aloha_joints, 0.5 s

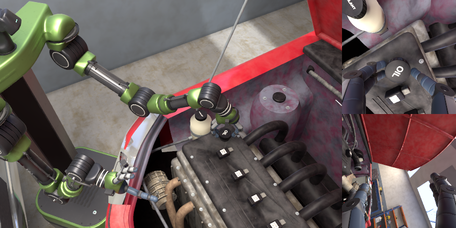R joints 1 9 143 -1 -81 -1, 605 -230 1044, 93 -1 37, -37 3 93, 126, tips 0 -75 146, 12 74 147, -12 74 147. L joints -6 55 70 -10 -86 -167, 780 169 862, 0 0 -100, 98 17 0, 50, tips 0 33 145, 12 -35 146, -12 -34 146. Torso joints 362. Camera 900 -605 1952, -26 57 -77, 94 34 -7
[-0.102, 0.961, 1.228, -0.178, -1.505, -2.916, 0.40, 0.000, 0.033, 0.145, 0.012, -0.035, 0.146, -0.012, -0.034, 0.146, 0.014, 0.164, 2.503, -0.014, -1.409, -0.014, 1.00, 0.000, -0.075, 0.146, 0.012, 0.074, 0.147, -0.012, 0.074, 0.147, 0.362]

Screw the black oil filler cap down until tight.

[-0.141, 1.005, 1.137, -0.456, -1.587, -2.528, 0.49, 0.000, 0.040, 0.146, 0.012, -0.039, 0.146, -0.012, -0.039, 0.146, 0.014, 0.165, 2.503, -0.014, -1.408, -0.014, 1.00, 0.000, -0.075, 0.146, 0.012, 0.074, 0.147, -0.012, 0.074, 0.147, 0.362]
